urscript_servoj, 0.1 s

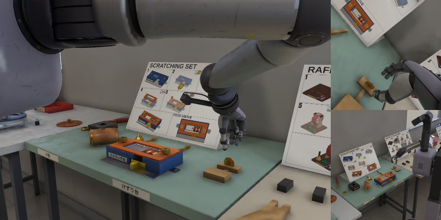R joints 94 86 61 123 -143 -55 78, 438 -307 74, 0 0 -100, 94 -34 0, 37, tips 12 15 104, 20 64 106, 6 65 105, -8 34 55. Torso joints 760. Base. Camera -290 -397 315, 92 34 -20, 34 -94 -2
servoj([1.6381, 1.4954, 1.0674, 2.1458, -2.4995, -0.9677, 1.3684])
rq_move(138)
set_thumb([0.012, 0.015, 0.104])
set_index([0.020, 0.064, 0.106])
set_middle([0.006, 0.065, 0.105])
set_ring([-0.008, 0.034, 0.055])
set_torso([0.760])
set_base([0.000, 0.000, 0.0000])

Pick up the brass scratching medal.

servoj([1.6336, 1.4959, 1.0623, 2.1402, -2.5047, -0.9525, 1.3659])
rq_move(137)
set_thumb([0.012, 0.014, 0.105])
set_index([0.020, 0.065, 0.106])
set_ring([-0.009, 0.034, 0.054])
set_base([0.000, 0.000, -0.0002])
